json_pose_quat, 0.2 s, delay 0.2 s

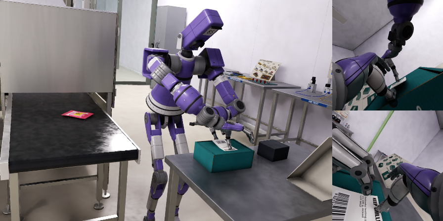R 638 24 129, 21 42 -89, 40 79 46, 88, tips 15 -5 124, 21 98 125, 4 98 125, -13 99 122. L 534 -10 130, 83 -2 -56, -56 2 -83, 55, tips 15 -7 122, 23 -77 125, 6 -77 126, -10 -40 66. Base. Camera 1661 -908 612, -86 44 -26, 43 90 9
{"right": {"position": [0.638, 0.024, 0.129], "rotation": [0.053, 0.225, 0.945, 0.233], "gripper": 0.088, "thumb": [0.015, -0.005, 0.124], "index": [0.021, 0.098, 0.125], "middle": [0.004, 0.098, 0.125], "ring": [-0.013, 0.099, 0.122]}, "left": {"position": [0.534, -0.010, 0.130], "rotation": [0.329, -0.616, 0.634, -0.334], "gripper": 0.055, "thumb": [0.015, -0.007, 0.122], "index": [0.023, -0.077, 0.125], "middle": [0.006, -0.077, 0.126], "ring": [-0.010, -0.040, 0.066]}, "base": [0.000, 0.000, 0.000]}

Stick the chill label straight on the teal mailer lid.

{"right": {"position": [0.639, 0.024, 0.125], "rotation": [0.055, 0.224, 0.944, 0.236], "gripper": 0.090, "thumb": [0.013, -0.007, 0.124], "index": [0.021, 0.097, 0.125], "middle": [0.004, 0.098, 0.126], "ring": [-0.013, 0.098, 0.122]}, "left": {"position": [0.516, -0.009, 0.132], "rotation": [0.328, -0.616, 0.634, -0.333], "gripper": 0.053, "thumb": [0.015, -0.010, 0.124], "middle": [0.006, -0.077, 0.125]}}
